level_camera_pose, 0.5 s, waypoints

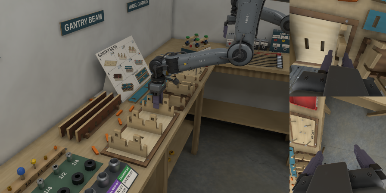R 555 426 1657, 0 100 0, 100 0 1, 94. L 59 637 1149, 1 100 0, 41 0 91, 32. Base. Camera 1551, 0 46 89, 100 1 0
R639606664500600500600500501094 L515659537501600500541500591032 B500500500

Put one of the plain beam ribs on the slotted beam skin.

L525646551
